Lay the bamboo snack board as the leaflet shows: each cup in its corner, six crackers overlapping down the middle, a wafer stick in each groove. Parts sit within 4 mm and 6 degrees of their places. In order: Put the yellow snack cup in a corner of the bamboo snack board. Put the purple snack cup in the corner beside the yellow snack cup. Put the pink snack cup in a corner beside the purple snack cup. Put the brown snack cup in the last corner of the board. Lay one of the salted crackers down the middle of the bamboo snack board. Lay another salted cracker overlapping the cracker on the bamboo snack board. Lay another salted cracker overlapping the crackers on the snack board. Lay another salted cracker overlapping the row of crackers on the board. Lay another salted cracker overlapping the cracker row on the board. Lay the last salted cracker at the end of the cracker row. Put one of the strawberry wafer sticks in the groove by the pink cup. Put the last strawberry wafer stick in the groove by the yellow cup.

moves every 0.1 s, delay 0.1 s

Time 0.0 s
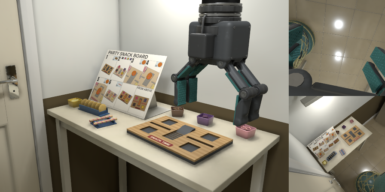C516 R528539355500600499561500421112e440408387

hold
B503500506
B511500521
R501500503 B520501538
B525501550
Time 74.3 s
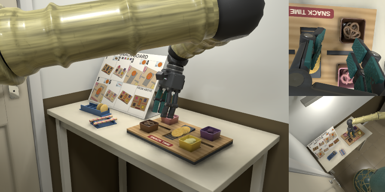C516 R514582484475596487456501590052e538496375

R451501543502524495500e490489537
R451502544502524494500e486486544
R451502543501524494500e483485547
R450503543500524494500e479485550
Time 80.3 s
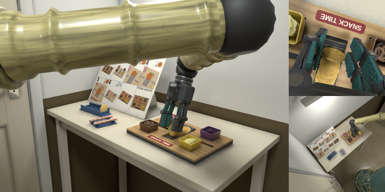C516 R523591468474593476432500574045e540503365

R500503501
R501502502e500504502
R502503502e500505502
R502504502e500503503
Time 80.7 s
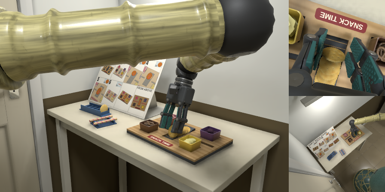C516 R523592468474594476432500574045e540504366

R502504502e500502504
R502505503e500502503
R502505502e500503503
R501504501e500502502
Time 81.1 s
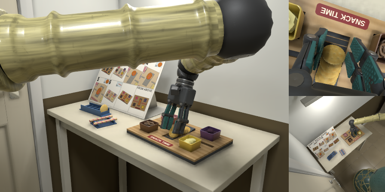C516 R525594469474594476432500574045e540505367

R500503500e500502501
Re500501501
hold
hold
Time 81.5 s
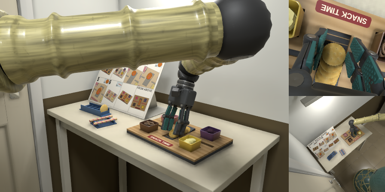C516 R525595470474594476432500574045e539505368

R499500500500500500510
R499500500500500500506
hold
hold
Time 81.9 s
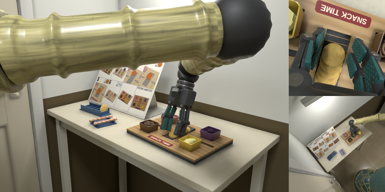C516 R525595470474594476432500574051e539505368

R500492501500501500500
R499480501500503500500
R490473509501508498500e499489498
R475472523502516496500e499490504
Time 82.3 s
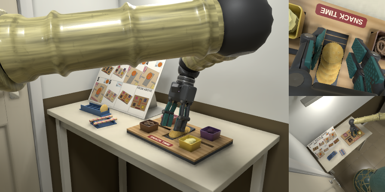C516 R525590470474594477435500576051e539504367

R463479535503521496500
R457490541503523495500
R455498543502524495500e494490531
R455499543502525495500e492490536
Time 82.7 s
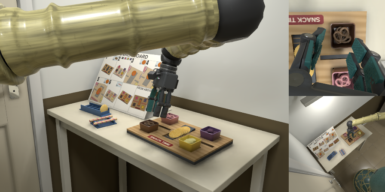C516 R508582485476596489463501593051e538498373

R455501543502525494500e490489539
R455501543501524494500e488489542
R454503543501524494500e484487547
R455503543500524494500e480484550
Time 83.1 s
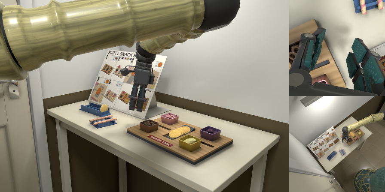C516 R488583504482598499499501600051e533493391

R454503543500524494500e475484554
R455503542499524494500e471485555
R455504542498524494500e467488557
R454504542498524494500e462489558
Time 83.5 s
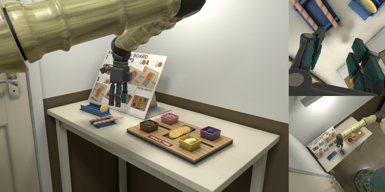C516 R468584522492600502536501593051e522487414

R458504538498522495500e462492552
R466503532498518496500e466495542
R478502521499512497500e476497528
R490501509500506499500
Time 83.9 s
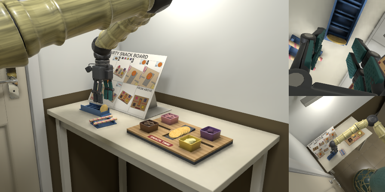C516 R451586537499600500562501578051e506483437

hold
hold
hold
R498509502
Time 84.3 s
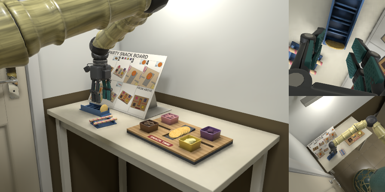C516 R450586538500600500565500576051e503483440

R496518502
R497519502
R499514501
R500511499500500499500e500506502
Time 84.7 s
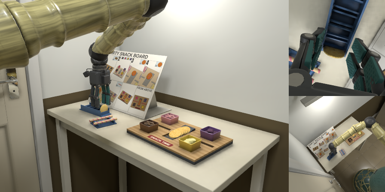C516 R449593539500600500565500576051e502486442

R500508499e501507501
R500505500e501504500
R500501500500500500490
R500501500
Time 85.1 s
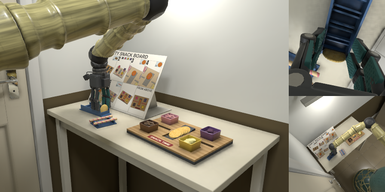C516 R449596539500600500565500576051e502488443

hold
hold
R500499500
R500489500
R502476498501499500500
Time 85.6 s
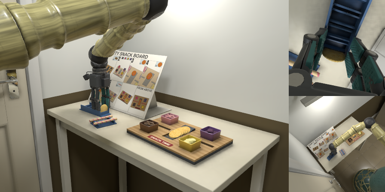C516 R449595539500600500565500576045e502488443

R511467488501496501500e514484478
R523467476501490502500e525486464
R535476465502481505500e536495450
R541486457503473507500e543508440
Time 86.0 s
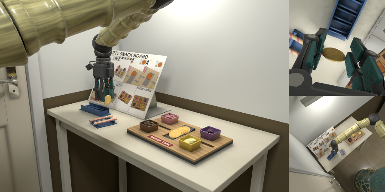C516 R456582532498600502555499583045e508481434

R544492454503470507500e542515436
R545494453502469507500e537519437
R544496453501468508500e531521441
R543497454500468508500e525521445
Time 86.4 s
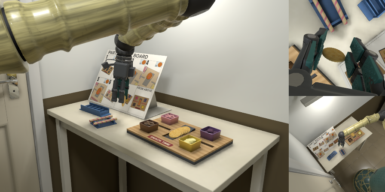C516 R476578512486599503513499599045e526486406

R544498453499469508500e519519451
R545500452498469508500e515518455
R544504453497469507500e511517463
R543509454496469507500e508515470
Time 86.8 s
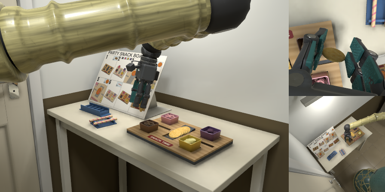C516 R496577491475597493466498594045e536494383

R543512454496472506500e506513473
R543513454496477504500e505511472
R537512460497487502500e504510473
R528510469e503508474
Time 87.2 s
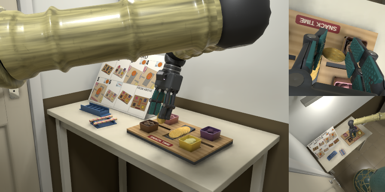C516 R515582472473594478434499575045e539500369

R515506483e501503486
R505502495
hold
hold
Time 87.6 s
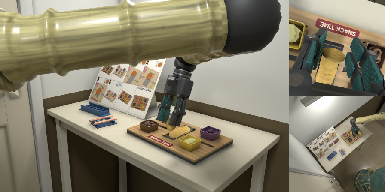C516 R521584466473594477433499574045e540502361

R499508500
R499516500
R499517501
R500512501500500499500
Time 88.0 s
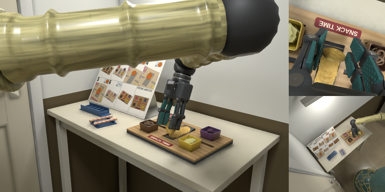C516 R521589466473593476433499574045e540503362

R500507500
R500505500
R500503501
R501502502
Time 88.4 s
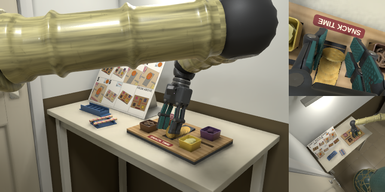C516 R521592466474594477433500574045e540504363

R502502502
R503503503
R503504503
R502504503
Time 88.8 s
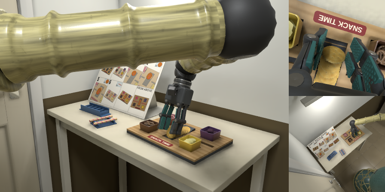C516 R522593467474594477433500574045e540505365

R501504502
R501504501e501507500
R500503501e501506500
Re500501501
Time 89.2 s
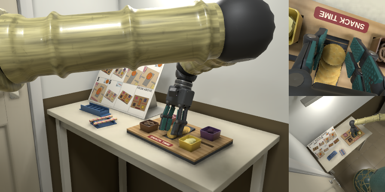C516 R523594468474594477433500574045e540506365

hold
hold
R499500500500500500510
R499500500500500500506
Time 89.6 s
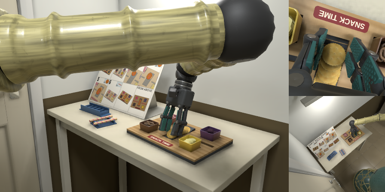C516 R523595468474594477433500574045e540506366

hold
hold
R500497500
R499487500500501500500
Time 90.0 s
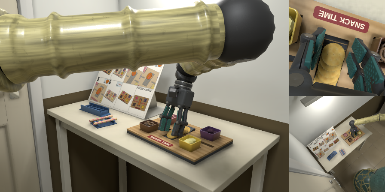C516 R523595468474594477433500574051e540506366

R496476502500501499483
R483472512502502497500
R467476522504503495500e498489509
R456487529505503494500e497492520
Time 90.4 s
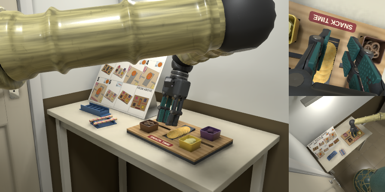C516 R518585471476595480435500576034e539502366

R452498532505503494500e496493528
R451503532505503494500e495495532
R449505532505504494500e493494536
R449507532505504494500e491494540
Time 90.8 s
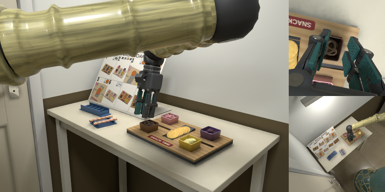C516 R497584485485598488439501579034e537498377

R450507533505503494500e489495543
R450508533505503493500e486494546
R452509532505504493500e484495546
R458507527504503495500e484496541
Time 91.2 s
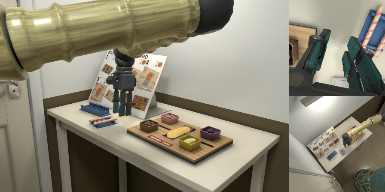C516 R474588499495600495443501582034e532496396

R467505521504502496500e486496532
R483503511e493500516
R495501503e498500504
Re501500498
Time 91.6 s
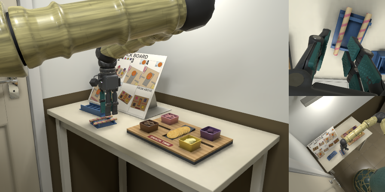C516 R463590506500600499445500584034e526494410

hold
R498502501
R493511501500499500500
R490520500500498499500
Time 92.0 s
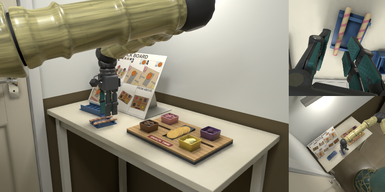C516 R462591506499600500445500583034e526494410

R492520500500498499500e499511507
R497514500500499500481
R500506500
hold
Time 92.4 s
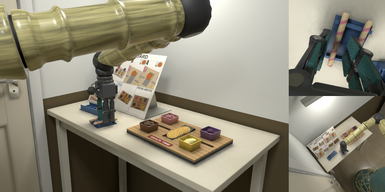C516 R460598506500600500443500582026e525498414

R500500500
R500500500500500500495
hold
R500498500
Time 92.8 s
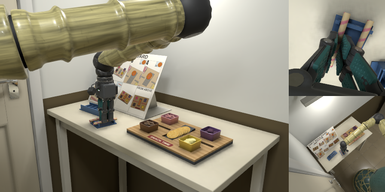C516 R460598506500600500443500582010e525498414

R500488500
R501476500500502500500
R509466498500513500500e503484487
R519462495500525500500e506481478
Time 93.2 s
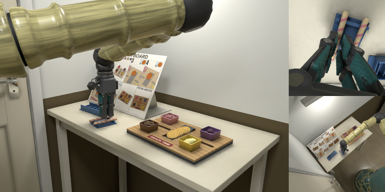C516 R461591506500600500446500584010e525495412

R532467492500531500500e508482472
R543476489499533500500e510487467
R549488487499534500500e511493465
R552498487500534500500e510498468
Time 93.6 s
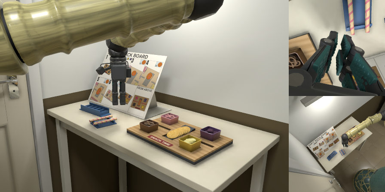C516 R477578502500600500492500600010e529488400

R551506487500534500500e509503472
R550513486499534500500e508505475
R548518486499533500500e507508478
R547519487500532499500e507510479
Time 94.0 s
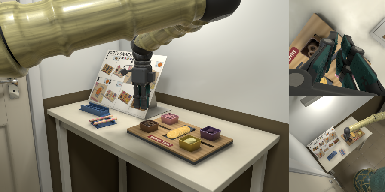C516 R499582496499600500543500590010e533489387

R540518489500528499500e505508485
R531514491500522499500e503505490
R516508496500512499500e502504494
R504502499500504499500
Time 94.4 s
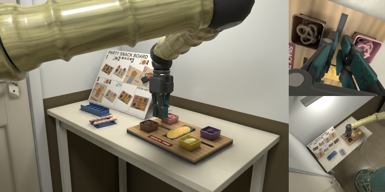C516 R516589492499600500574500567010e536492380

hold
hold
hold
hold
R490494508500490500524
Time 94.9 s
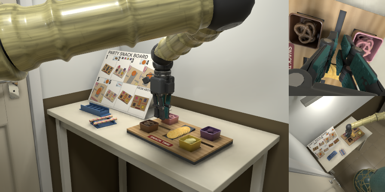C516 R516589492500600500575500566010e536493379

R479488517500479500500
R468486523500471500500e494496524
R461487524500466500500e493499527
R456493519500465500500e492499528
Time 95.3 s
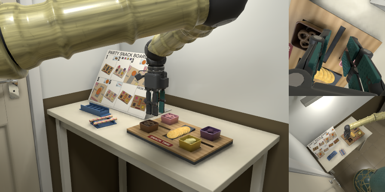C516 R508585498500600500554500584034e534491386

R453499515500464500500e492501528
R452505511500464500500e493503525
R452509508500464500500e493505524
R452510506500465500500e492506525
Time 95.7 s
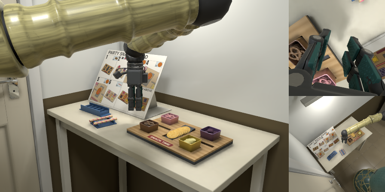C516 R487585505500600500501500600034e531491398

R453510504500466501500e492506524
R459510503500471501500e492506522
R467508503500478500500e493505518
R480504502500488500500
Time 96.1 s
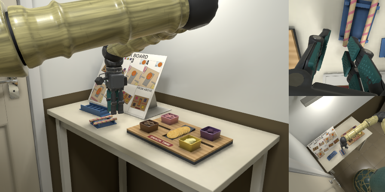C516 R467589506501600499452501588034e527494409

hold
hold
hold
R495508498501500501500
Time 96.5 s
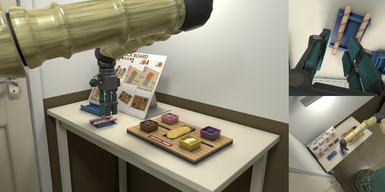C516 R462590507501600499443501582034e526494412

R491515497
R493517498
R497515499
R499512500e501510502
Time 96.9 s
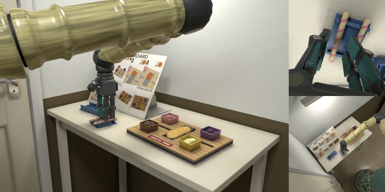C516 R460595506500600500443500582034e525496413

R500507500500500500481
R501504500
hold
hold
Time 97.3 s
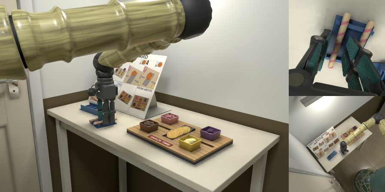C516 R460599506500600500443500582022e526499414

R499499500500500500495
hold
R500498500
R500488500
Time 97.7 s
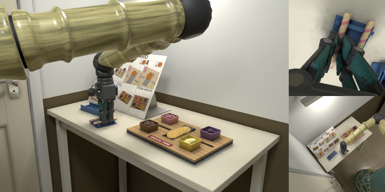C516 R460599506500600500443500582011e526499414

R501476499500503500500
R509466498500513500500e504483485
R519462496500524500500e506481478
R532467492500531500500e509482470
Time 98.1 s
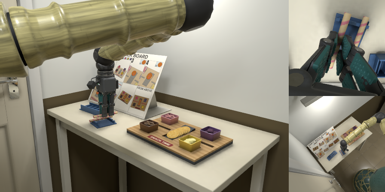C516 R462590505500600500450500587011e526494410

R543475489500533500500e510485466
R550486488499534500500e510492467
R552495487499534500500e510498468
R552505487500534500500e510503469
